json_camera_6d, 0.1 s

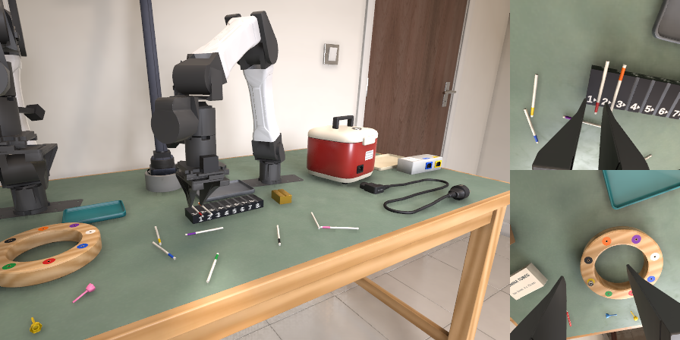R -399 24 504, -3 97 24, 93 -6 37, 75. L -124 65 624, -1 97 26, 86 -12 49, 22. Camera 276, 0 -96 -27
{"right": {"position": [-0.399, 0.024, 0.504], "rotation": [-0.376, -0.232, 0.897, 0.926, -0.064, 0.371], "gripper": 0.075}, "left": {"position": [-0.124, 0.065, 0.624], "rotation": [-0.506, -0.230, 0.831, 0.862, -0.122, 0.491], "gripper": 0.022}}

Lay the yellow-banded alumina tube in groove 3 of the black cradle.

{"right": {"position": [-0.399, 0.024, 0.503], "rotation": [-0.375, -0.232, 0.897, 0.927, -0.063, 0.371], "gripper": 0.075}, "left": {"position": [-0.147, 0.071, 0.598], "rotation": [-0.471, -0.235, 0.850, 0.882, -0.112, 0.458], "gripper": 0.022}}
